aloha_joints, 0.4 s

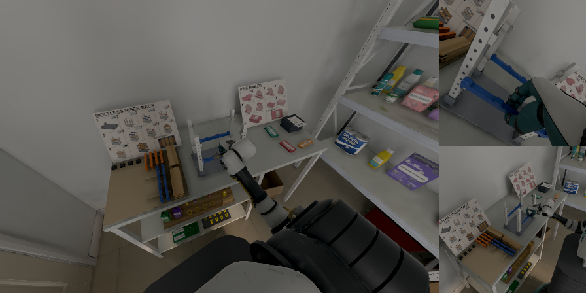R joints 1 21 119 7 -71 20, 470 -330 150, 20 -3 -98, 96 -17 21, 7, tips 15 35 124, 23 58 126, 7 58 126, -10 42 56, -22 41 51. Torso joints 457. Base. Camera 59 -48 712, 60 -37 -71, -53 -85 0
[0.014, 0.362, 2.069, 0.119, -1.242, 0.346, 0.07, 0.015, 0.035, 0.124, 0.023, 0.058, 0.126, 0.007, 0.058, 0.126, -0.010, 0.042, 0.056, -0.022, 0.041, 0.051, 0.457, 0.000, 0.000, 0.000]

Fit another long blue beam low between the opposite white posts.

[0.015, 0.356, 2.057, 0.113, -1.229, 0.340, 0.00, 0.016, 0.051, 0.119, 0.022, 0.050, 0.123, 0.006, 0.049, 0.122, -0.010, 0.042, 0.056, -0.021, 0.041, 0.052, 0.457, 0.000, 0.000, -0.001]
